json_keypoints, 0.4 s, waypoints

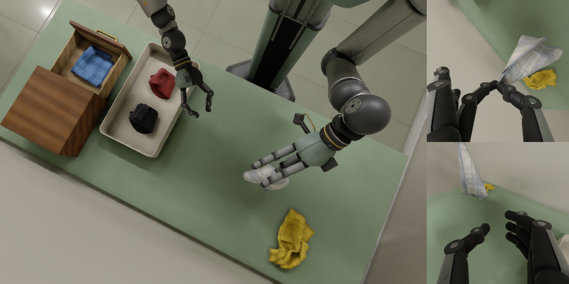R 446 -143 997, 59 71 -38, 77 -64 0, 27, tips 0 -23 145, 23 21 146, 0 22 147, -23 21 146. L 534 151 1167, 62 -22 -75, -44 69 -57, 0, tips 0 6 142, 23 -89 140, 0 -5 148, -23 -78 145. Base. Camera 622 -5 1783, -12 -6 -99, -46 89 0
{"right": {"points": [375.0, -227.8, 1043.1, 428.1, -127.7, 997.1, 464.3, -158.2, 997.0], "thumb": [0.0, -23.4, 145.0], "index": [23.0, 21.3, 146.4], "middle": [0.0, 21.6, 146.7], "ring": [-23.0, 21.1, 146.5]}, "left": {"points": [458.7, 177.8, 1256.6, 529.3, 158.0, 1161.0, 538.1, 144.2, 1172.5], "thumb": [0.0, 6.1, 142.5], "index": [23.0, -88.7, 140.2], "middle": [0.0, -5.4, 148.1], "ring": [-23.0, -78.1, 145.3]}, "base": [0.0, 0.0, 0.000]}

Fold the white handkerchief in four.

{"right": {"points": [374.9, -227.9, 1044.0, 428.0, -127.9, 997.9, 464.1, -158.2, 997.9], "thumb": [0.0, -23.1, 145.0], "index": [23.0, 20.8, 146.5], "middle": [0.0, 22.2, 146.9], "ring": [-23.0, 21.6, 146.2]}, "left": {"points": [467.7, 139.5, 1270.5, 540.5, 120.8, 1176.5, 545.7, 103.8, 1186.1], "thumb": [0.0, -15.6, 129.2], "index": [23.0, -89.5, 139.9], "middle": [0.0, 35.9, 115.9], "ring": [-23.0, -78.0, 145.4]}, "base": [-0.2, 0.0, 0.000]}
